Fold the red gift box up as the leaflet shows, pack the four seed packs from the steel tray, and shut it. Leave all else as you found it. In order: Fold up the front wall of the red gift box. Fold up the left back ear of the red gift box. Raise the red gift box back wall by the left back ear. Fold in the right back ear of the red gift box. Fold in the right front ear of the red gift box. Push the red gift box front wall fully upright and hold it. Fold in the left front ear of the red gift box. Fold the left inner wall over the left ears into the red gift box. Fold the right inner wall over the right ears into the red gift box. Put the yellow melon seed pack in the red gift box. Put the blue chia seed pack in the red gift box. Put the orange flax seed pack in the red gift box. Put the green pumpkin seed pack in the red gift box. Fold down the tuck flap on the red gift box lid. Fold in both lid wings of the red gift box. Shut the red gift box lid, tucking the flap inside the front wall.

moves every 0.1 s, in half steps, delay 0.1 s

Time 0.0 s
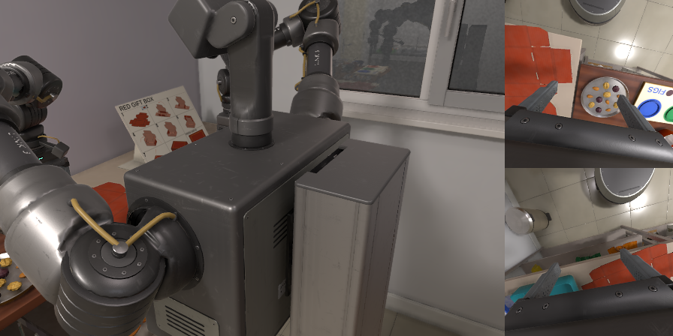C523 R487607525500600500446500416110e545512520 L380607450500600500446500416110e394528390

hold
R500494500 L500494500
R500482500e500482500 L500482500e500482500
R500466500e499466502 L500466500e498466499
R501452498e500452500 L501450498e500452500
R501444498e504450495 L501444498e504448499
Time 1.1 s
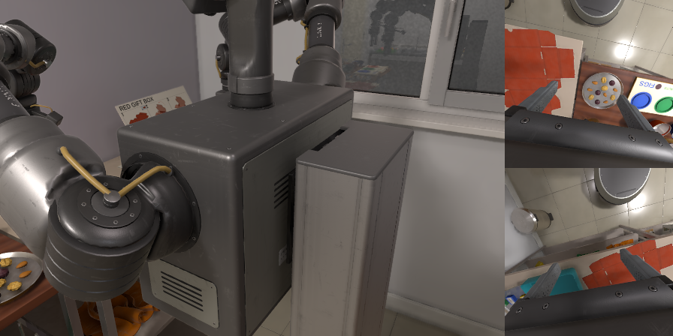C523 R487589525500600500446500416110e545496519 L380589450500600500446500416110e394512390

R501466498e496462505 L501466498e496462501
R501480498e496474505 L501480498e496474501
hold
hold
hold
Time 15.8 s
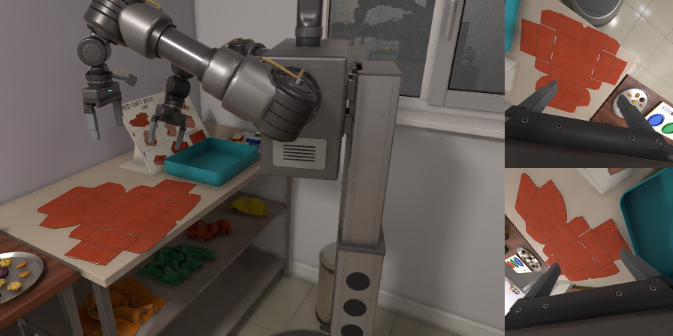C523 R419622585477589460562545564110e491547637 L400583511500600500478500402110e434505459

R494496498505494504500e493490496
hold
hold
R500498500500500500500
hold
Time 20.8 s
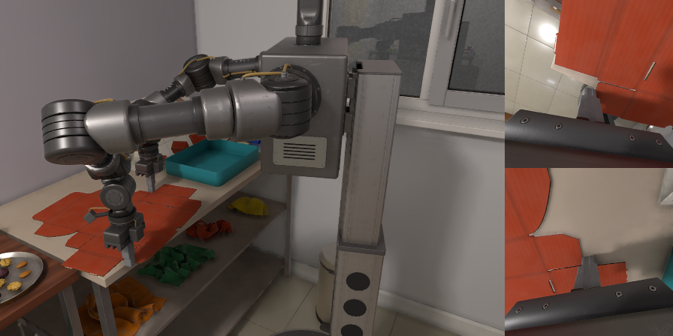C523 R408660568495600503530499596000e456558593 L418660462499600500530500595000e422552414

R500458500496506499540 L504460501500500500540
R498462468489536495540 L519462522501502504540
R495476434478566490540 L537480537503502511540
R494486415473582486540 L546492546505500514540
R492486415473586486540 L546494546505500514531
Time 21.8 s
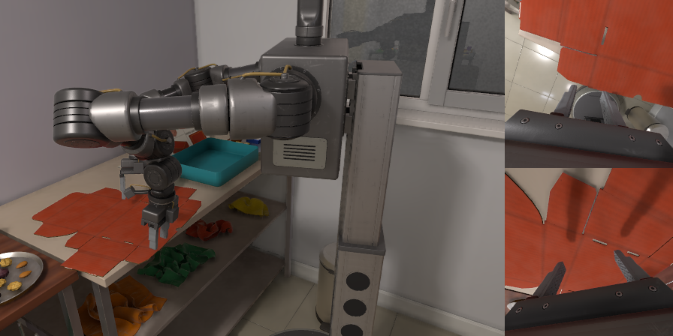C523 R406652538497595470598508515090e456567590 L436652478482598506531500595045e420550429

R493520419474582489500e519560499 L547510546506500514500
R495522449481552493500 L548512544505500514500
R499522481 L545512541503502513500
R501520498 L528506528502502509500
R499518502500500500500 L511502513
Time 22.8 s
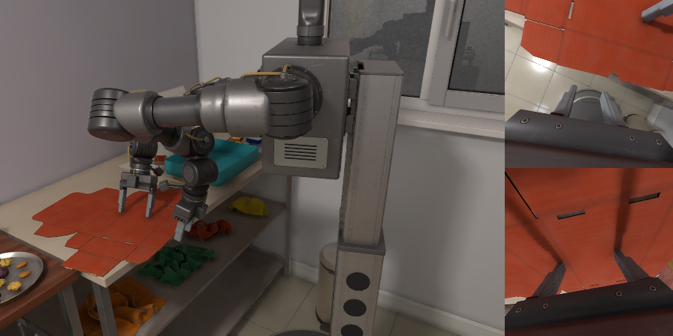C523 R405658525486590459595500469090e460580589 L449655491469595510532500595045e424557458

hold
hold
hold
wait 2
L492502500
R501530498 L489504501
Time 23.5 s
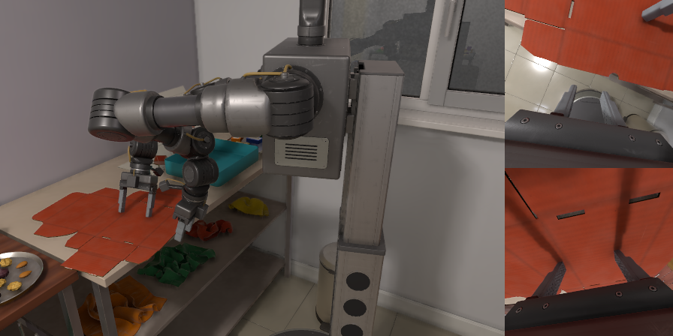C523 R405658525487590459595500469090e460580589 L449655490469594510532500595045e424557457

L489504501
hold
hold
L482502499500502500500
L468506497500504500500
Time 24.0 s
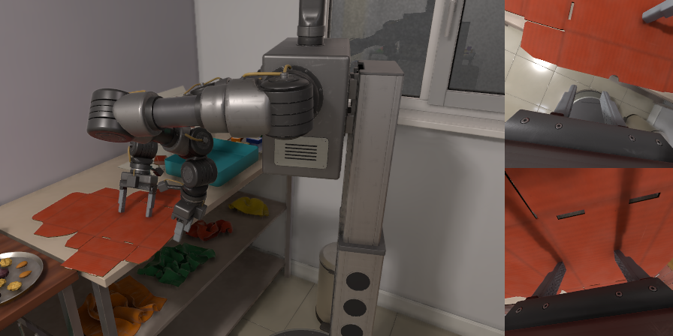C523 R405658525486590459595500469090e460580589 L448655490469595510532500595045e424557457

L469534500
L479562502
L478558506
L471534509
L473500509
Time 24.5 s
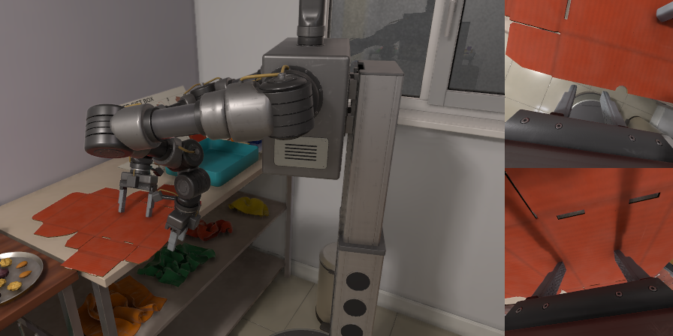C523 R405658525487590459595500469090e460580589 L442664491469594510534501594045e424565450

L482478505
L486466505e491462502
L486464505
L484460506
L481456507
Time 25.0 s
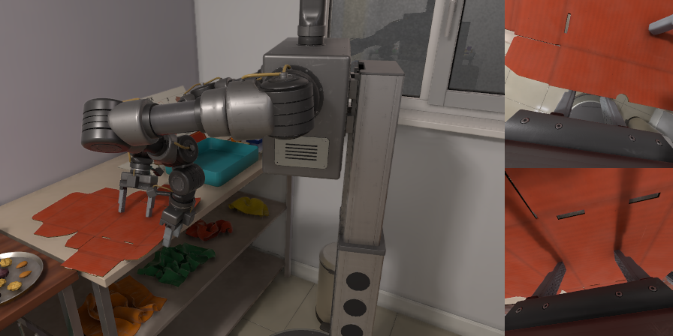C523 R405658525486590459595500469090e460580589 L439660492469595510534501594045e423560449

L475454510
L466458511
L456462515
L450470517
L443478518
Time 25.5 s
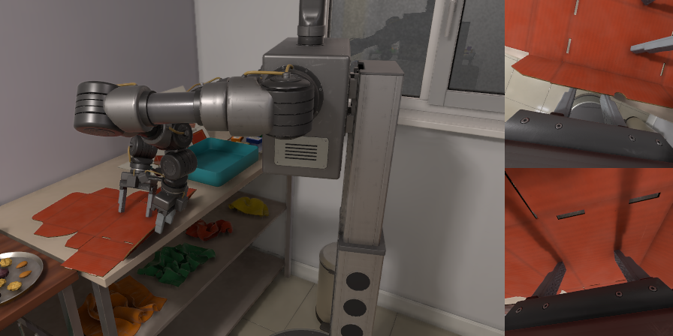C523 R405658525486590459595500469090e460580589 L434649494469595510534501594045e421550447

L443488520
L443500520501500496500e497488489
L445510520500500494500e498498493
L447520519498500491500
L455520513496500491500
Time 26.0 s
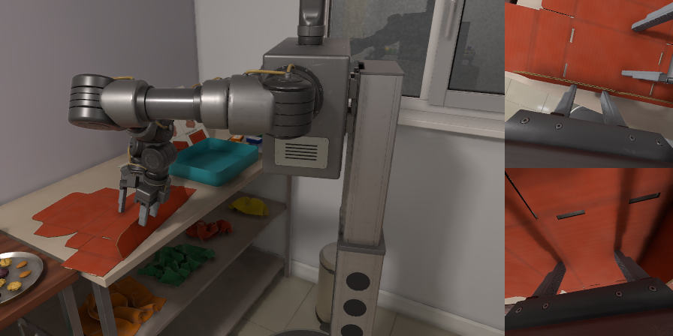C523 R405658525486590459595500469090e460580589 L421647498472595510534500594045e421547444

L467478499497500487500
R501526498 L469434485500500484500
R501504498 L436442476501502482500
R503480497 L399480468501502482500
R515472492 L377504466500500484500
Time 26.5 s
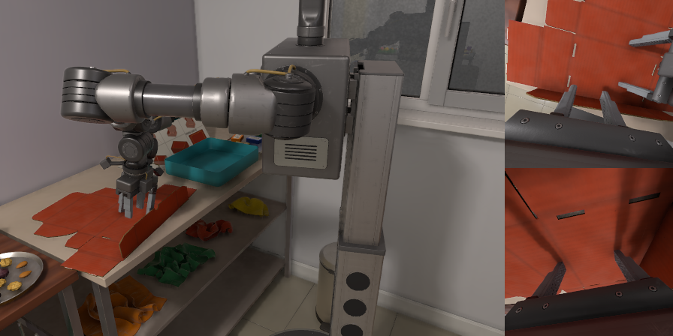C523 R405658525487590459595500469090e460580589 L411640497484598509535497594045e420542438

R532476490 L378510467500500485500e498508506
R547492486500502500500 L384522468500502485500e501526535
R545502487500504500500 L393540468500502485500e505544564
R527514491500504500500 L414560474501500488500e511562574
R507520496 L435570480500500492500
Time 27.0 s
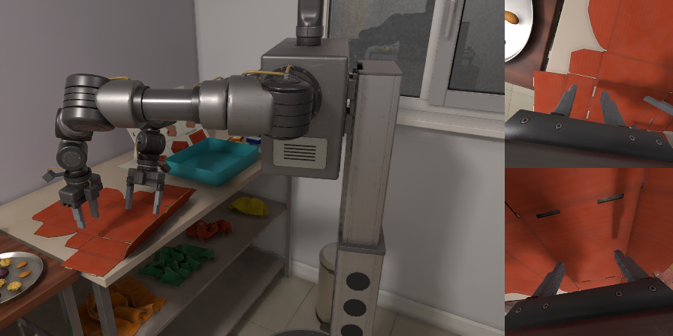C523 R413654522486591460594500467090e462581594 L381644489499600509535492593045e421547442

R501524498 L456564486499500496500
R501520498 L478536496
R502516501 L496510501
R502516501
R502524501 L500502500500500500500
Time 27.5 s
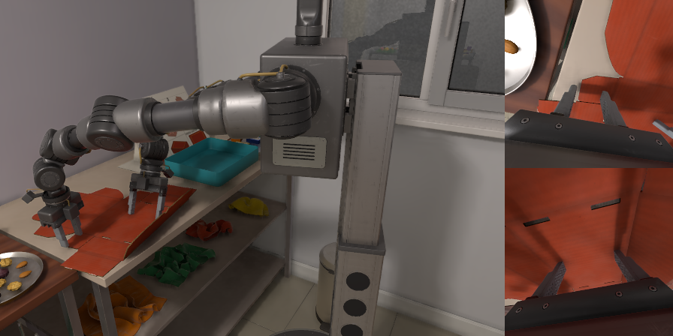C523 R413658521485590459594500466090e464583593 L371655486503599510535490593045e424561456

R502530501
R502534501
R502536501
R502538501
hold
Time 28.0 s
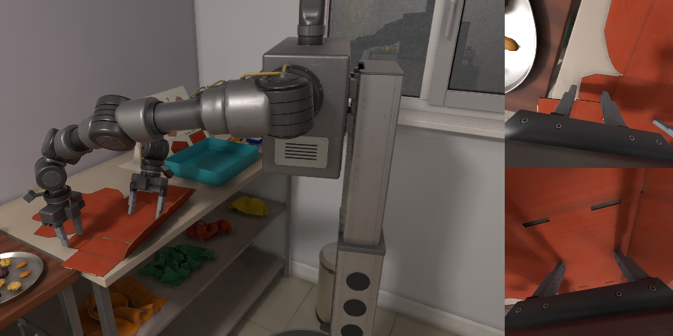C523 R413658521485590459594500466090e464584593 L372655486503599510535490593045e425561457

hold
hold
hold
L494506498
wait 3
L495516503
L495528503
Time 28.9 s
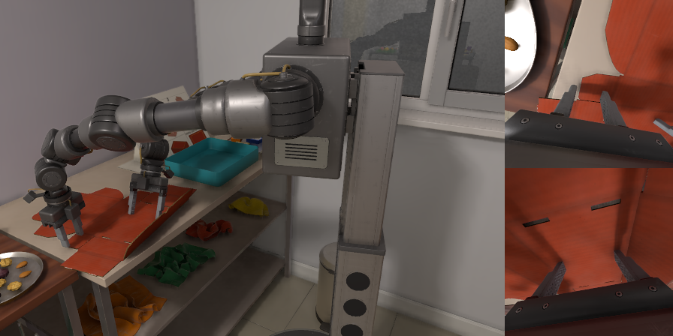C523 R413658521485590459594500466090e464584593 L372655486503599510535490593045e425562457

L497530503
L495520505
L497512510
L500512516
L502510521
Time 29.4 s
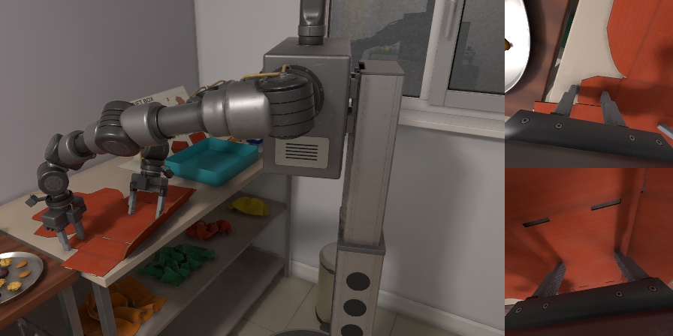C523 R413658521485590459594500466090e464584593 L372659486503600509534491594045e426565459

L502510523
L500506516
L500502515
L500496515
L502490517
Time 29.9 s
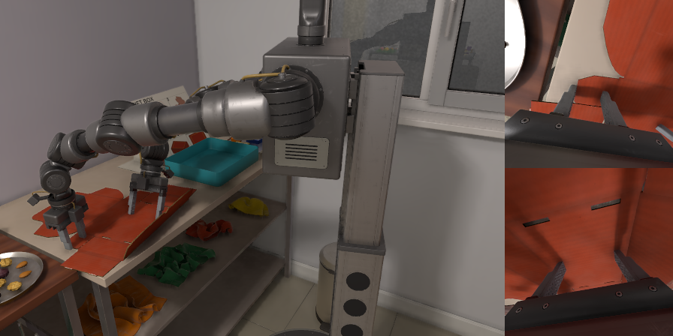C523 R413658521485590459594500466090e464584593 L372659487502600508534492594046e427565460

L502486517
L500488516
L495502503
L490514491
L491526489
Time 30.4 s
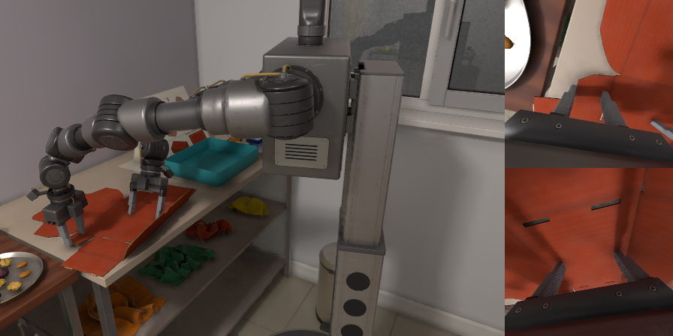C523 R413658521485590459594500466090e464584593 L372655488503600508534491594045e425562459

L493528494
R502538501 L498522506
L499512512
L502512517
L503510519
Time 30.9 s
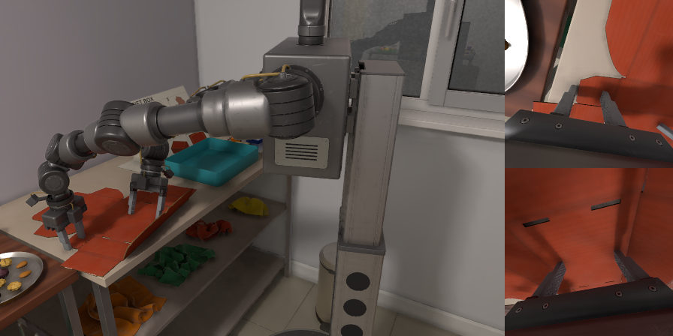C523 R413658521485590459594500466090e464584593 L372659487503600509534491593045e426565459

L501506519
R502538501 L500502516
L500494516
L502488517
L501482519
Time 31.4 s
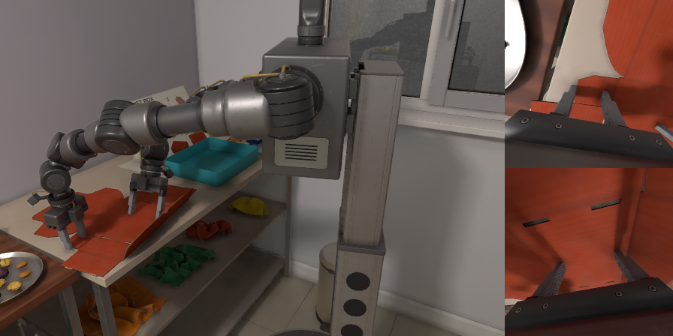C523 R413658521485590459594500466090e464584593 L372658487502600508534492594046e426563459

L502480521
L505478526
L506478533
L508478539
L512478547
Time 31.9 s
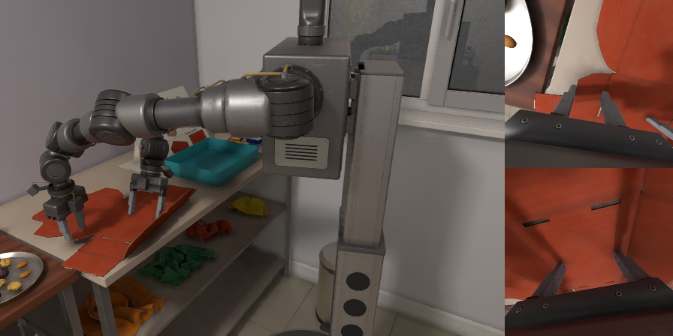C523 R413658521485590459594500466090e464584593 L373651489502600507534492594046e425557459

L516482556
L517492561
L519502567
L520514570
L520530570
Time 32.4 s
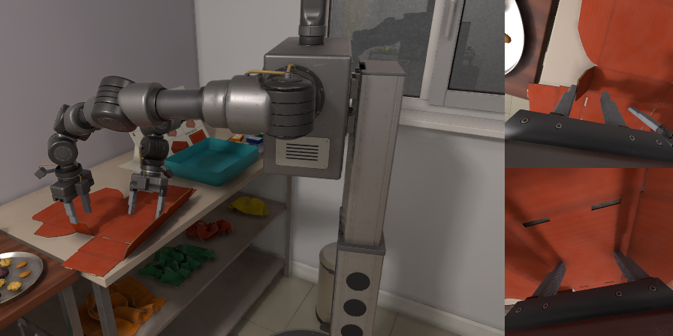C523 R413658521485590459594500466090e464584593 L376643498502600507534493594046e426552463

L518546563
L513558551
R502538501 L504562530505500497484
R502538501 L483538487
L464498457502500501469
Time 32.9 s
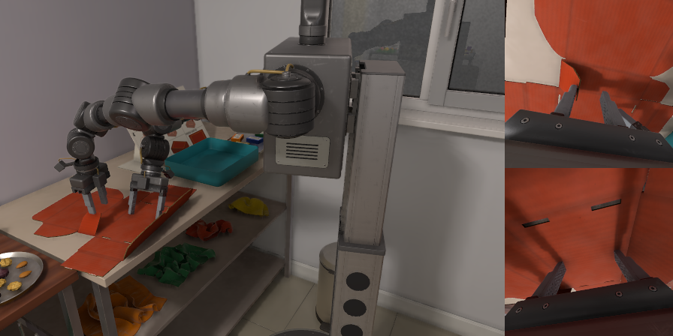C523 R413658521485589458594500466090e464584593 L382647512503600508534491594042e431558474

L449482436494500513500
L451496437487500523500
L461510462491500518500e488504474
L474514489496500507500e506524508
R502538501 L487516503e511522520
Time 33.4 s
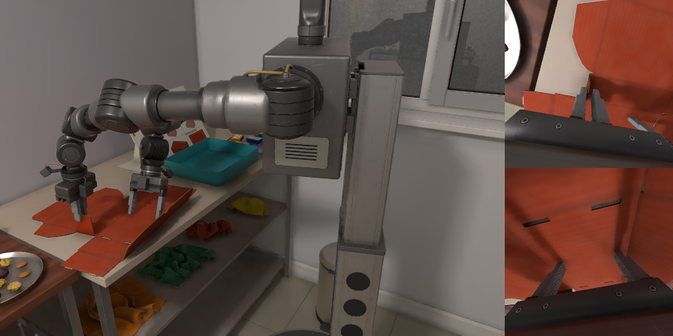C523 R413658521485590459594500466090e464584593 L373646500492600504534499594011e426555464

hold
hold
hold
L494506500500502500497
hold
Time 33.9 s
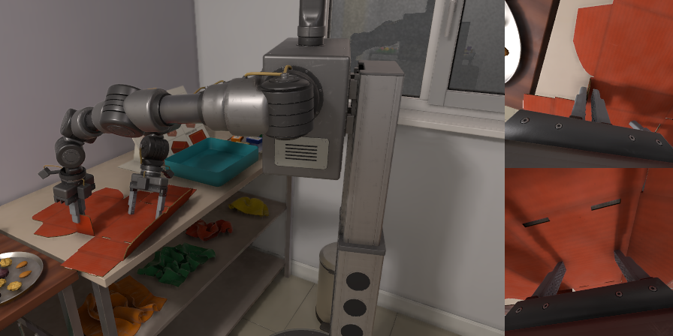C523 R413658521485590459594500466090e464584593 L372648500491600503534500594011e428557467

hold
L496506501501500498497
hold
hold
L496506499
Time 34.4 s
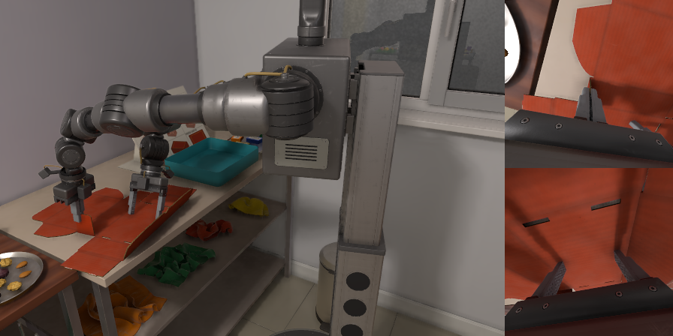C523 R413658521485590459594500466090e464584593 L372648500491600504535500594002e427557467

L504502495499500502500
L510494492501500504507
L522488489503500505500
L533484484501500502500
L545484481501500502500
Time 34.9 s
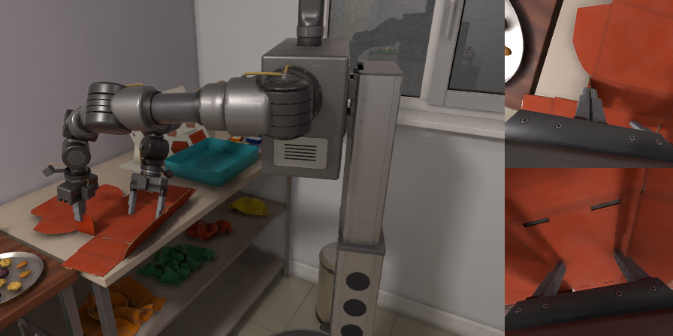C523 R413658521485590459594500466090e464584594 L374646499482598506534500594002e422551452

L551486481500502500500
R499538502 L553494479500502500500
L554502484500502500507
L552512485501504502500
L548520484501504504500
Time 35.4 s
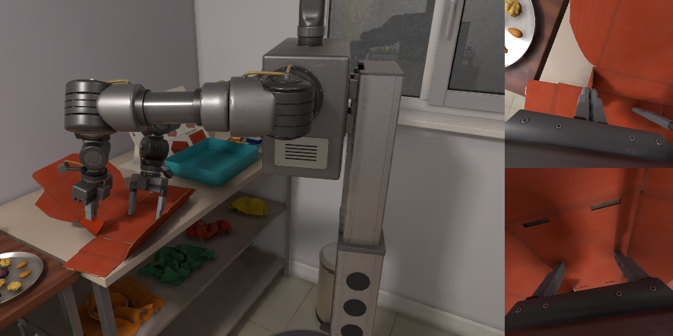C523 R414658521486590459595500467090e463584593 L384643495473596509533500594003e420548439

L547528486503504505500
L545536487503504505500
L539542488503504505500
L532544490501504504500
L516544496
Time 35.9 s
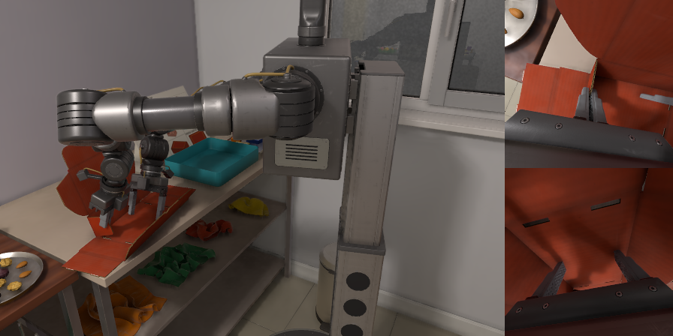C523 R414658521486590459595500467090e463584593 L395648491463592513534500594003e420552430

L504542501
R499538502 L495538503
L490536506
hold
L486526506
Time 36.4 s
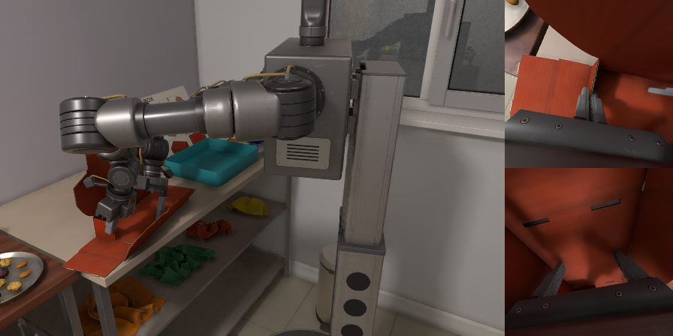C523 R414658521486590459595500467090e463584593 L397652490464592513534500594003e420554430

L486526506501500498500
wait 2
R499506502 L486530506501500498490
R502476509504502501460 L486534506
R501460542503502513460
R503458580504502524460e543478595
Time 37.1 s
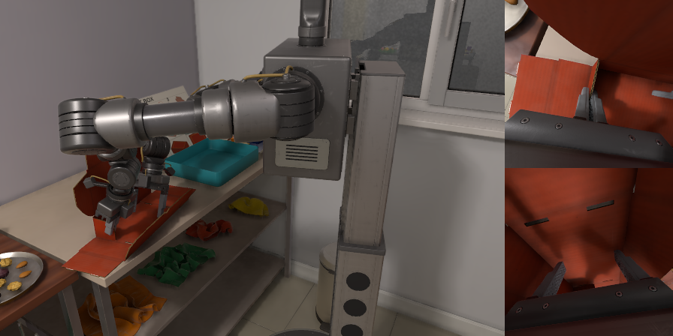C523 R415654522484590460594502467090e464583594 L397652490464592513534500594003e420555430

R509472604502500530460
R508474606502498532460 L488532507
R505478603504498532460
R497476603504500530460
R481480600501500519473
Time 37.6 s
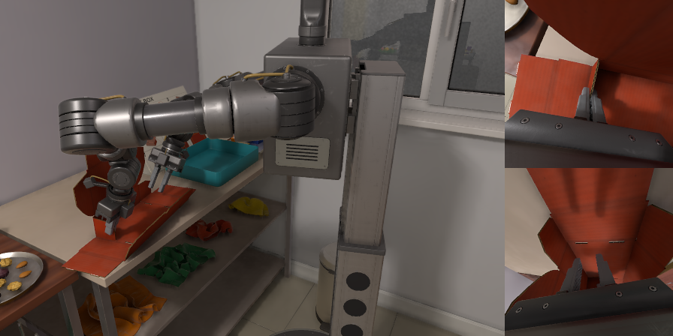C523 R418645547460584463590529468020e480580620 L397652490464592513534500594002e420555429

R460486595
R431502577e499476510
R417520554
R439544517
R478558483
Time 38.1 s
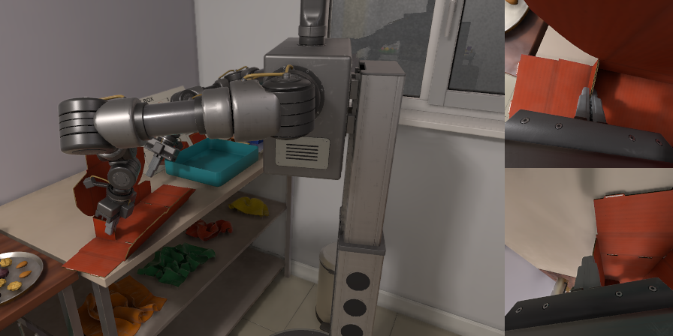C523 R406644566455581463588534468000e486576628 L397652490464592513534500594002e420555429

R524550465502500499500
R549530464506502500500
R552516454514506502500
R541514443520508501500
R518508428524510502500
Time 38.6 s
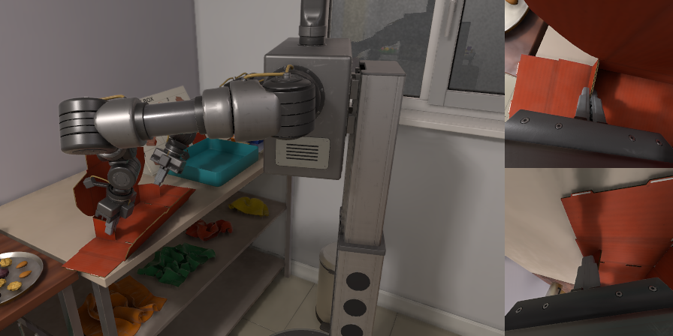C523 R415651556453583470587537468000e486582625 L397652490464592513534500594002e420555429

R498508423524510502500
R475506425526510503500e413496400
R456506418522508502500
R431504427518506501500 L488532507
R425504455513506499500
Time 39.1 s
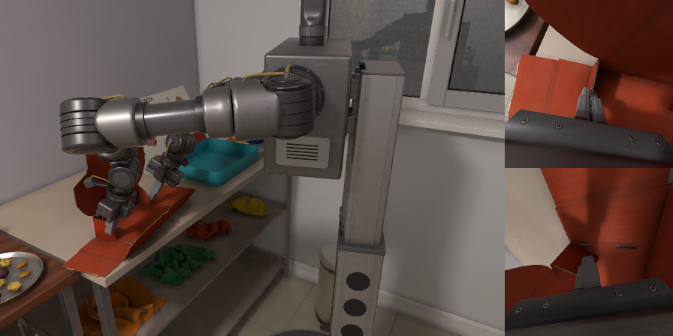C523 R411652536448585494583548470000e466583600 L397652490463592513534500594002e420555430

R434504482
R451504499
R470506504
R483506502
R487506501
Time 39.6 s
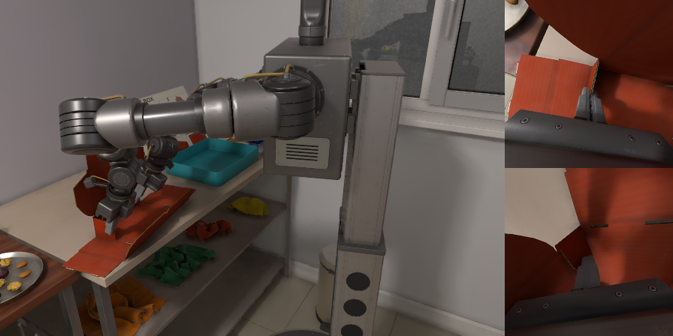C523 R403651534449586497582548470000e462581593 L397652490463592513534500594002e420555429

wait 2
R495502503499500498500
R530482512495500486500
R568456523492500477540e501456542
R589438531493500481540e495414555
R590438533495500488540e493386550
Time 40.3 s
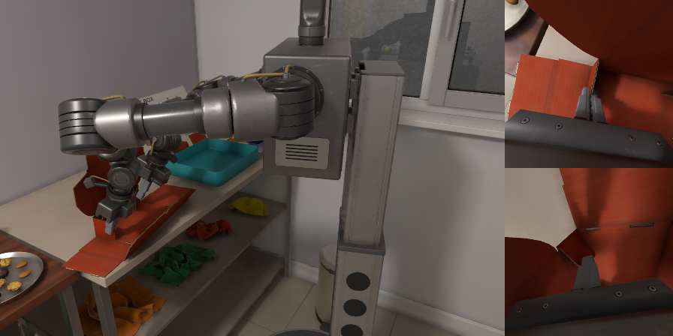C523 R410646536455589494586541469000e462578597 L397652490463592513534500594002e420555430

R599460531497500481540e495386542
R609486528494500467540e502402532
R616504523494502463540e508434531
R616516517492502467540e514474525
R613532502496500478540e505502505
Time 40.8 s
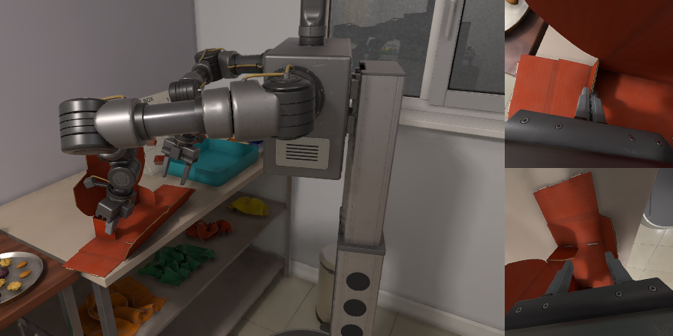C523 R437636542472595490591524467067e462553607 L397652490463592513534500594002e420555430

R609548486497500487529e491516481
R606556477500500494500e479530457
R593558478
R541560495
R480558513
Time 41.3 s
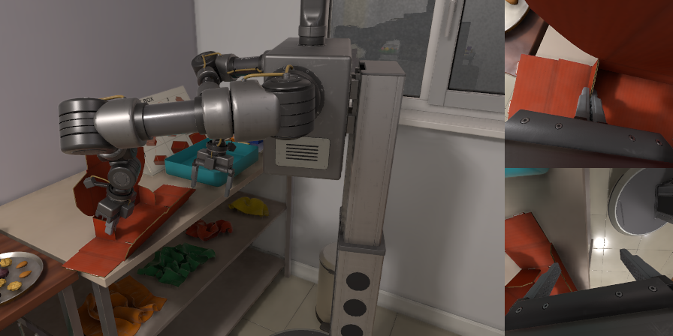C523 R466647539481597488593514466110e460559602 L397652490463592513534500594002e420555430

R441536527
R426506527
R422482512
R424474491
R426474467
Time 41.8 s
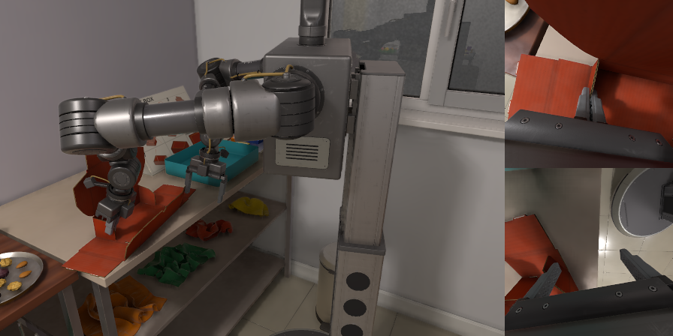C523 R456652543481598488593514466110e464563608 L397652490463592513534500594002e420555429

R435482451
R451494437e464488434
R468506427
R490518425
R505526429
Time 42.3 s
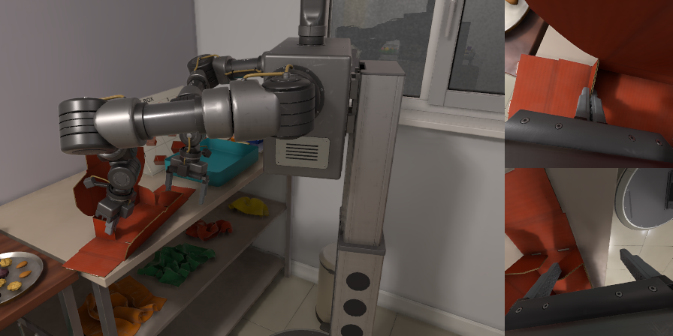C523 R444648530482598488593514466110e457559595 L397652491463592513534500594002e420555430

R514528448
R515524467
R508516488
R499510498
hold
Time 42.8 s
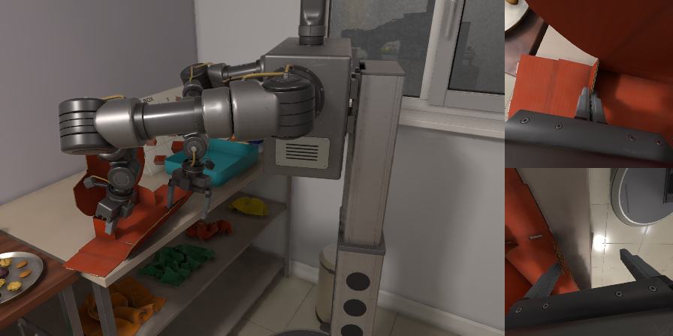C523 R448653517481598489593514466110e453564582 L397652491463592513534500594002e420555430

hold
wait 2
R491506502
R487506503
R484508504
hold
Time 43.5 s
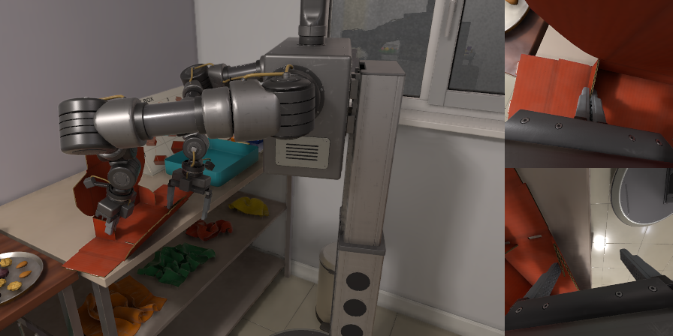C523 R448653517481598488593514466110e453565582 L397652491463592513534500594002e420555430

hold
hold
R474494520
R456484538
R449478548503500503500
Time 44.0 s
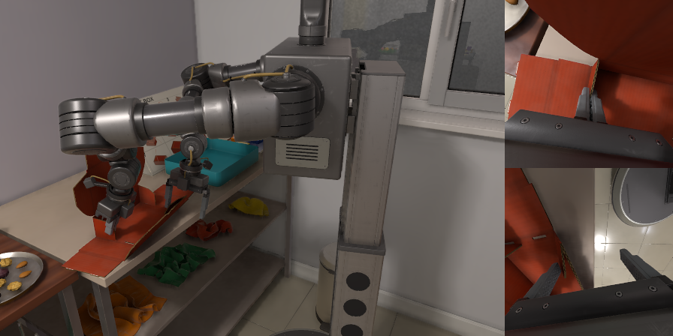C523 R445652520481598489593514466110e454564584 L397652491463592513534500594002e420555430

R456480548509500505500e500464516
R462482550520502512500e490458491
R463486550525502515500e485450471
R458490547520502512500e489452478
R447492543e501466504
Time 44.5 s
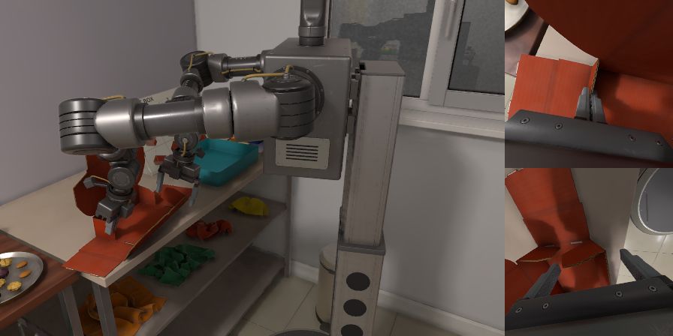C523 R436646532472596502591527468110e453555586 L397652491463592513534500594002e420555430

R438496539502500494500e507482521
R435502532497500489500
R453512518
R475520508e504520509
R491528502
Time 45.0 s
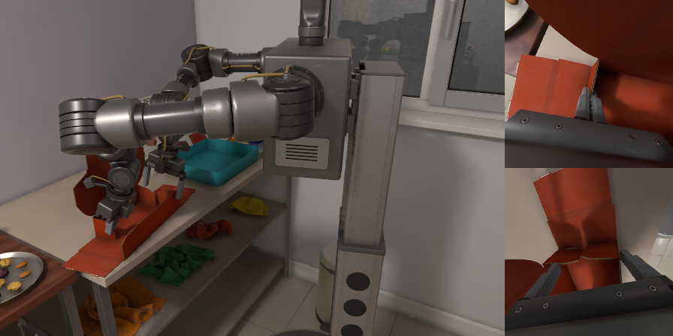C523 R425645539476597503592524468110e454550589 L397652491463592513534500594002e420555429

R491528502500500500496
R489526503
R487528503
R487530503
hold
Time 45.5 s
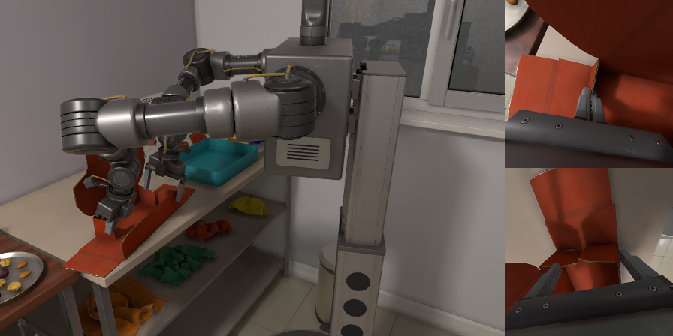C523 R425647539475597503591525468107e454553589 L397652491463592513534500594002e420555430

hold
hold
hold
L489510503501500498500
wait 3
L493506502
